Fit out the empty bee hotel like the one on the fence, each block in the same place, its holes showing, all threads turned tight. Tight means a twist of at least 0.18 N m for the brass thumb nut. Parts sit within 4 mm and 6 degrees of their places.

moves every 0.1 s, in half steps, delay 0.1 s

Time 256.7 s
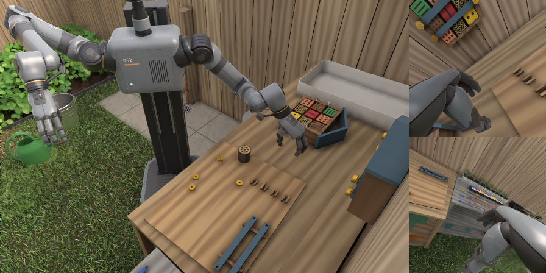C543 R368657431500600500537500407096t517487622i529606623m506607625r482607621e312604531 L567706443501600501423500564058t517491624i527417625m506416625r487460566e532698535

L459500406e511492420
L459498406
L456498407499498502500
L454498406
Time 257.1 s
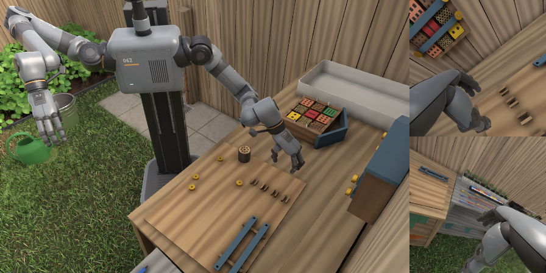C543 R368657432500600500537500407096t517487622i529606623m506607625r482607621e312604531 L558706422501600501423500564058t517491624i527417625m506416625r487460566e533696517

L453500408
L453500410
L450498410
L448498410
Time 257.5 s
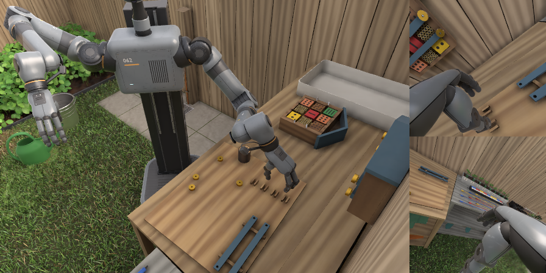C543 R368657431500600500537500407096t517487622i529606623m506607625r482607621e312604531 L548707402500600501423499563058t517491624i527417625m506416625r487460566e528692498

L447498411497498501500
L447500411
L449500412
L450498410
